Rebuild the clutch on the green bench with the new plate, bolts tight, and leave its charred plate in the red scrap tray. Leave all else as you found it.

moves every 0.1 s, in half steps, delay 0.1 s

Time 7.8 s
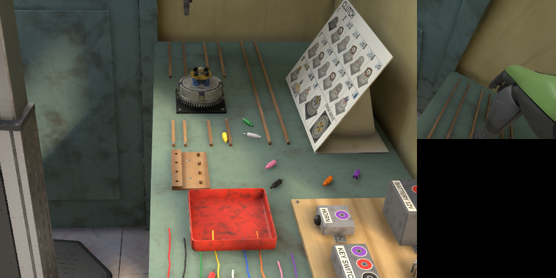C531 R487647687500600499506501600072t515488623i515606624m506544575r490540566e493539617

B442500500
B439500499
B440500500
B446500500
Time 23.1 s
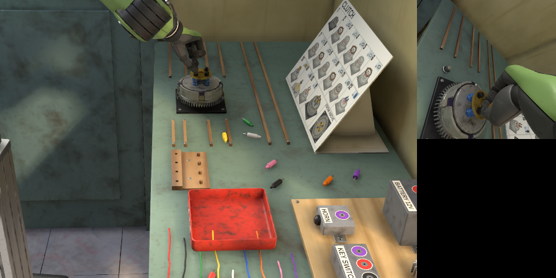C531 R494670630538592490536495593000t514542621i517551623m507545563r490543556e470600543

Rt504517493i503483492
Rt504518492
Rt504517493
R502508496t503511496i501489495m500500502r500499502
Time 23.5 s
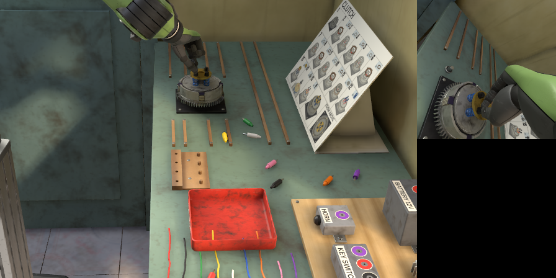C531 R494670630539591491532495594000t513542621i518551623m507545563r490543556e470599543

R503506498498506501500t502499500i499501500m500499506r500499505
R503500498501520504500t502491502i498510502m500499510r500497507
R507492500505538507500t502490503i498510503r500498507
R511488505508562512500t501490503i498509502r500499505
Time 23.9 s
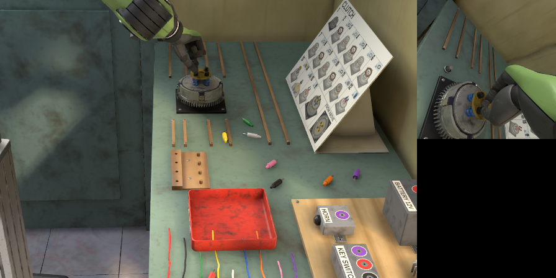C531 R494670630538592489538496593000t514540622i517554623m507544569r490541560e470600543

R514484513512580514500m500500502r500500503
R519488521517588515500t500498500i500501500
R527492525521590512500
R529496524524590513500t500501500
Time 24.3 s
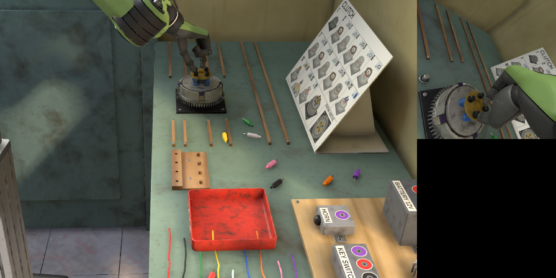C531 R496668632521596482579494561007t515531625i515562625m507544574r490540566e465607553

R529498521526590509500
R525502515525590507500
R517508507523588506500
R507514503517574503500
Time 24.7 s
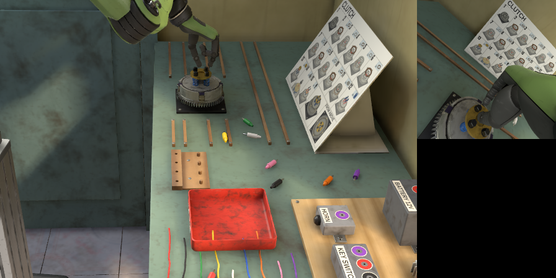C531 R501668637504600491600496500006t515532624i515562626m507544574r490540566e461611568

R503514498511554502500
R501510497506530501500
hold
hold
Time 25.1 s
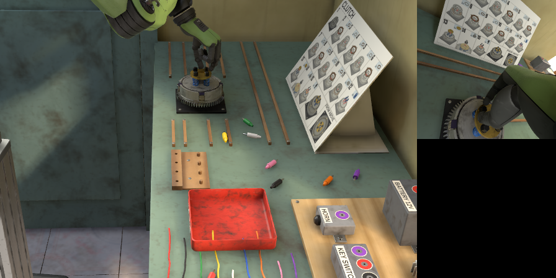C531 R501671638500600500592500460006t515532624i515562626m507544574r490540566e458612577

hold
hold
hold
Rt500505500i500495500
R502500499500498500500
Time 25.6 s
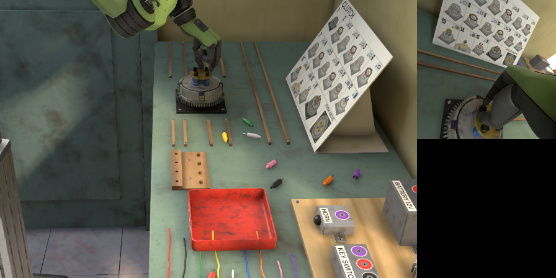C531 R502671638500600500591500459006t515532624i515562626m507544574r490540566e458612577

Rt500502500i500498500
R499500498500498500500t501508497i501493497m500500499r500500499
R500500500497488499500t501513495i502488495m500500497r500500497
R500500500496474501500t501515495i502487495
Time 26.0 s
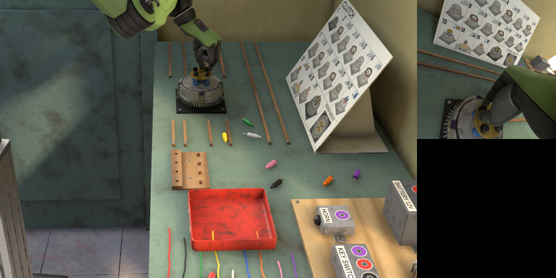C531 R501671638500600500592500461000t515536624i516557625m507544573r490540565e458612576

R501500502493458500500t502520492i503482492m500500497r500500497
R501500502492446498500t503525489i505477489m500500497r500500497
R499500503486438497500m500500497
R499500503483434497500i504478490m500500497r500501497
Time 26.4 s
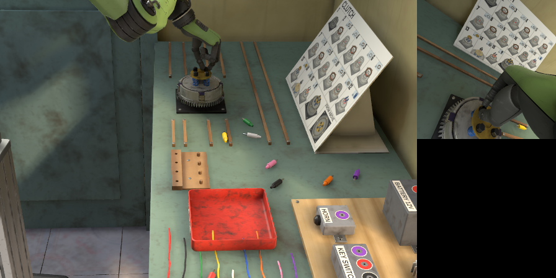C531 R502672638502600494600498492000t516536624i516556624m507544569r490540561e460612571

R499502503478424493500t502524490m500500497r500501497
R498502504475412488500i504479490m500500497
R495502503473406485500t502523491i503480491m500500497r500501498
R495504503472406481500t502521491i502481491m500500497r500501498
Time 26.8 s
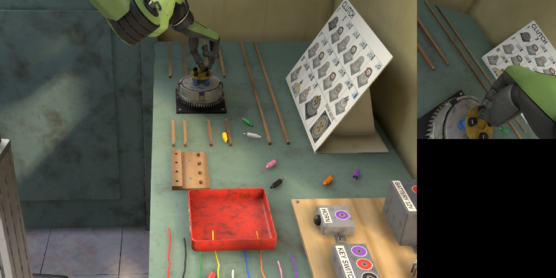C531 R501671638517597481584496555000t515536624i516556625m507544565r490541558e463610561

R494502502475414478500t502520492i503482492m500501498
R493502500481424479500i501483493m500501498r500501499
R494504499489440484500t507519493
R497506495492458488500t506515494i501484493
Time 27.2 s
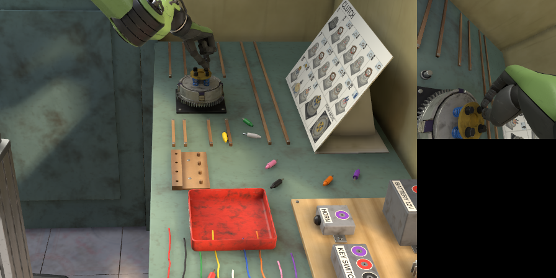C531 R501671638539590482546497588000t511543621i519553624m507545563r490542556e465608555

R499506496497478495500
Rt505512496
Rt505511496i501487494
Rt505510497i501490496
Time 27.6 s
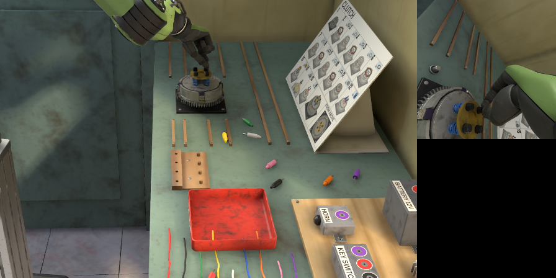C531 R501671639545588487533497594000t511542622i517552623m507545562r490543556e466605552

Rt504505498i501495498
Rt501502499i500498499
R502504496499506503500t500499500i500501500
R503498498502520506500t500498500i500502500
R506490498505540511500t501496501i500503500
R507484495513564515500i500502500
